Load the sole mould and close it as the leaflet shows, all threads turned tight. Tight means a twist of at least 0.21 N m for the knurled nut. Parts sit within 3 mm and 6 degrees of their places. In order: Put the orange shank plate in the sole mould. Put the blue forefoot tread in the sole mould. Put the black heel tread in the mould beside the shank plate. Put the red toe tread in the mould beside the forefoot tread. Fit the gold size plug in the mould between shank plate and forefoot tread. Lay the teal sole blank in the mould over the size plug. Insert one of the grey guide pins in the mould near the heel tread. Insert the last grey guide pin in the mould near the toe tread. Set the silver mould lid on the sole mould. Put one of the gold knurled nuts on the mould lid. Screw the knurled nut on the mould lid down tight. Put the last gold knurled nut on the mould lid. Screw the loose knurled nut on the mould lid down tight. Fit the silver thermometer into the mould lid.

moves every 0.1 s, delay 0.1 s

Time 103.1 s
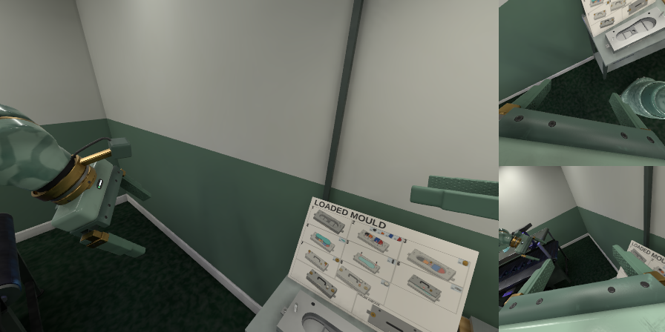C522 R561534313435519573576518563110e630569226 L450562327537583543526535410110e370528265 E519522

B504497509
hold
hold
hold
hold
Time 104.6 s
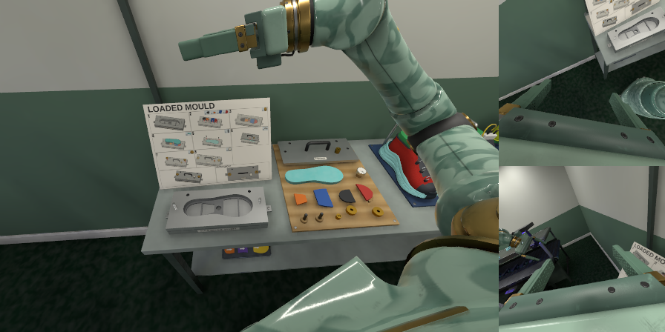C548 R474524332402519498502517598110e585558329 L391551258491583556585535461110e385518157 E469549

hold
hold
hold
hold
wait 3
R500500498500499501500
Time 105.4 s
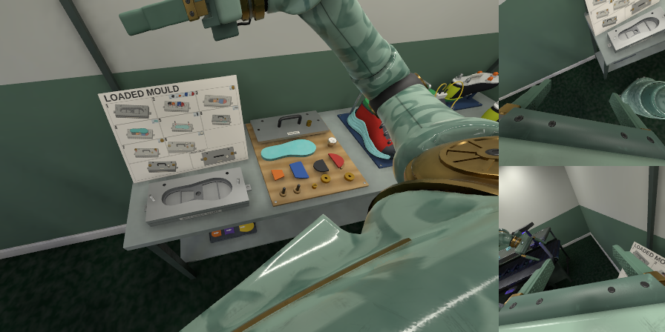C552 R463522330403519488491517598110e574557338 L388550247485583554589535470110e394517146 E463552

R498499495500497504500
R497498492500495507500e500509497
R497498491499493510500e501511496
R497496491498493514500e502515494
R498494493497494517500e501520492
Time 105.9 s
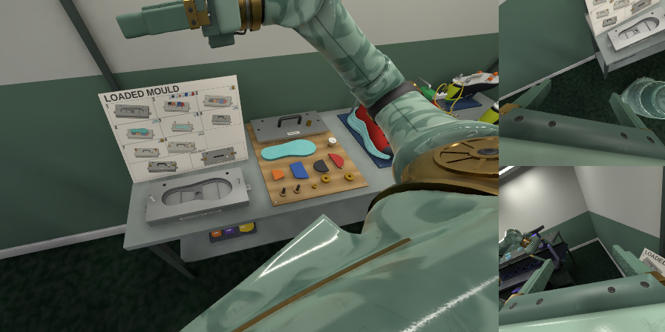C552 R462522326402507480481517597110e574561337 L388550247485583554589535470110e394517146 E463552

R500492497495497520500e502523490
R502492505493501523500e504525487
R505494515491506524500e505527484
R509499528489512523500e506529481
R513508540486519520500e508530478
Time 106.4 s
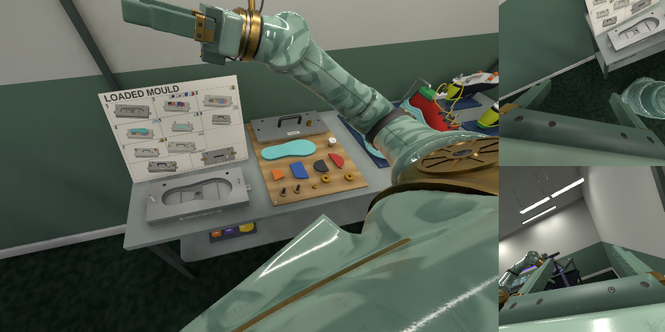C552 R463518329407467483476519595110e575573331 L388550247485583555589535470110e394517146 E463552

R517521552483526516500e510529474
R521537560482531510500e512527471
R526557564480535501500e513525469
R531576561478537492500e515523468
R537592552477537484500e516519467
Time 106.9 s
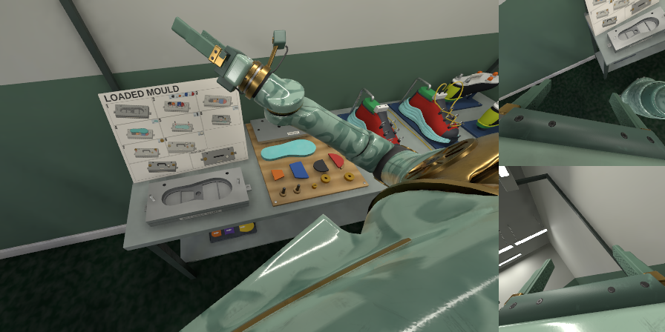C552 R476542362423460550527550582110e583589314 L388550247485583555589535470110e394517146 E463552

R542603538477534477500e516516466
R548610523476529470500e517513465
R551610506476523466500e516509467
R552605491476518465500e515506468
R552594480477513466500e514504471
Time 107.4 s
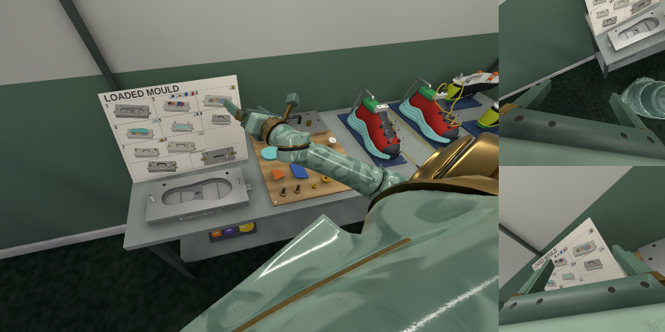C552 R500598372454524585584542534110e592595296 L388550247485583555589535470110e394517146 E463552

R549581472478508468500e512502474
R544566469481504472500e510501478
R538551470483501476500e508500481
R530538473486500481500e506500486
R521525480490500487500e504500491
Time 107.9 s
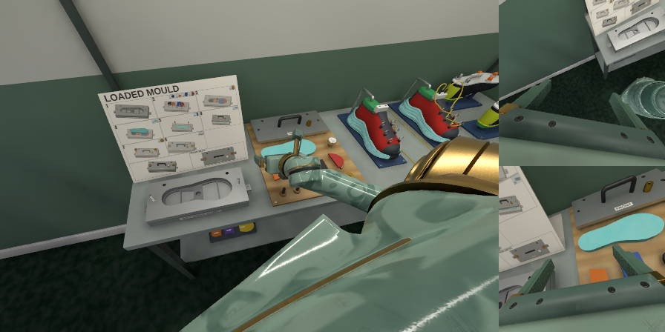C552 R522631357481566573598505521110e598595285 L388550247485583555589535470110e394517146 E463552

R512514489494500493500e502501495
R505505496e500501498
Re499500500
hold
hold
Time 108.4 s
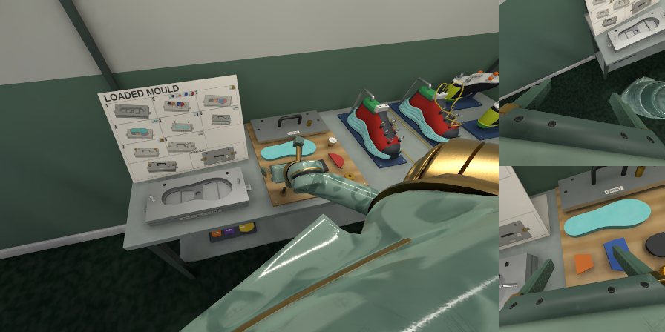C552 R526635354485571569598500520110e598595283 L388550247485583554589536470110e394517146 E463552

R500499500500500500460
R500499500500500500460
R500500500500500500460
R500500500500500500485
hold
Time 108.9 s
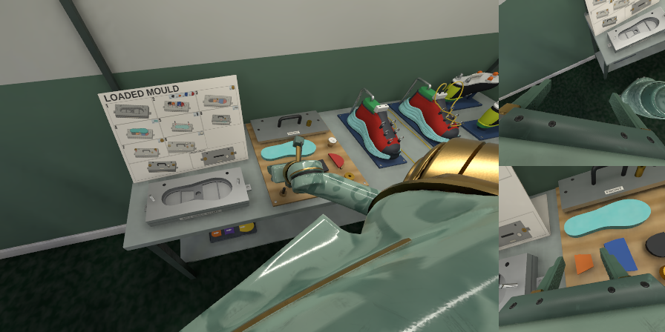C552 R525635354485571569598500520060e598595283 L388550247485583554589535470110e394517146 E463552

hold
R500500500
R499505501
R498511502500499500500
R498516502
R499517502
R500514501
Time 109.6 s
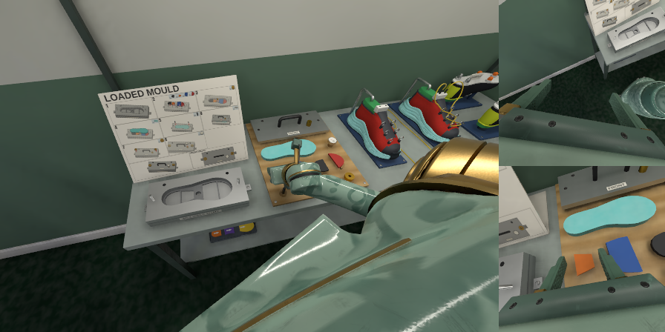C552 R525639354485571569598500521060e598596284 L388550247485583554589535470110e394517146 E463552

R500509500
hold
hold
hold
R500500500500500500460
